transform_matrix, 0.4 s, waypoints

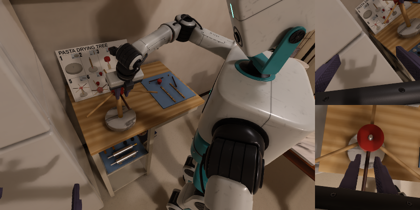R 493 43 235, 34 -19 -92, -50 -87 0, 30. L 383 460 317, 74 -58 -33, -67 -61 -43, 128. Base. Camera 143 439 716, 28 -64 -72, -88 -48 9
right matrix: 0.797 -0.499 0.339 0.493 -0.461 -0.866 -0.192 0.043 0.390 -0.003 -0.921 0.235; gripper: 0.030
left matrix: -0.050 -0.667 0.743 0.383 -0.543 -0.607 -0.581 0.460 0.838 -0.432 -0.332 0.317; gripper: 0.128
base: 0.000 0.000 0.000

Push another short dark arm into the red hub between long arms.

right matrix: 0.782 -0.520 0.343 0.487 -0.477 -0.854 -0.206 0.005 0.400 -0.002 -0.917 0.269
left matrix: -0.050 -0.667 0.743 0.383 -0.543 -0.607 -0.581 0.460 0.838 -0.433 -0.332 0.317
